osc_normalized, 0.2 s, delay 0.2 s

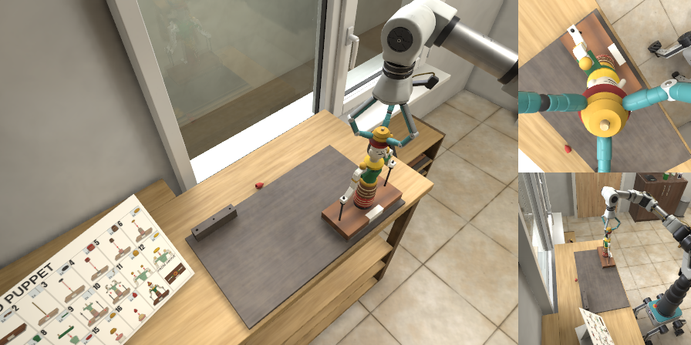R 515 -454 311, -2 0 -100, -33 94 1, 38, tips 0 -25 167, 22 14 167, -23 13 167. Base. Camera 232 157 950, 51 -40 -76, -68 -73 -7

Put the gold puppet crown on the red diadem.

[0.000, 0.000, 0.000, 0.000, 0.000, 0.000, 0.73, 0.000, 0.000, 0.000, 0.000, 0.000, 0.000, 0.000, 0.000, 0.000, 0.000, 0.000, 0.000]
